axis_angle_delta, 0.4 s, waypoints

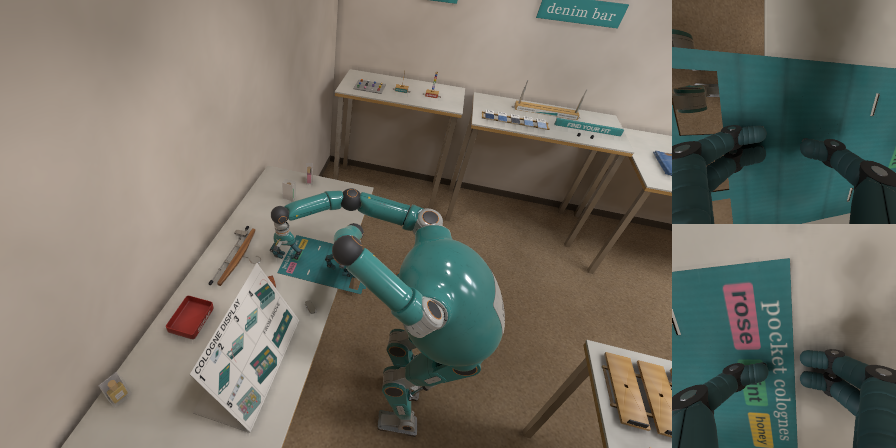R 638 -107 2, -11 1 -99, 99 -7 -11, 30, tips 0 -24 129, 12 23 131, -12 23 131. L 408 -79 15, 20 -1 -98, 98 -6 20, 32, tips 0 24 130, 12 -25 132, -12 -25 132. Base. Camera 247 1063 1307, 12 -73 -67, -98 -21 6

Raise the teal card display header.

right position: 0.0 -0.1 -0.3; rotation: -0.26 0.94 -0.22 0.4; gripper: 3.2; thumb: 0.0 0.0 0.0; index: 0.0 0.2 0.1; middle: 0.0 0.2 0.1
left position: -9.3 0.8 -0.1; rotation: 0.72 -0.68 0.13 0.4; gripper: 3.0; thumb: 0.0 0.0 0.0; index: 0.0 0.2 -0.1; middle: 0.0 0.2 -0.1
